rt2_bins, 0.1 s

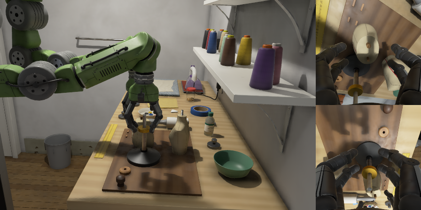R 518 -152 1067, 1 0 -100, -99 15 -1, 38, tips 19 -27 146, 18 27 146, -18 27 147, -18 -27 147. L 524 36 1045, 14 4 -99, 95 27 14, 84, tips 19 50 146, 18 -50 147, -18 -50 146, -18 50 147. Base. Camera 460 -918 1410, 13 94 -33, 99 -12 4

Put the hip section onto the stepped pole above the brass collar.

0 120 112 116 128 129 109 201 128 122 130 128 137 131 128 137 131 128 119 131 128 126 127 128 128 128 73 128 128 128 128 128 128 128 128 128 128 128 128 128 128 128
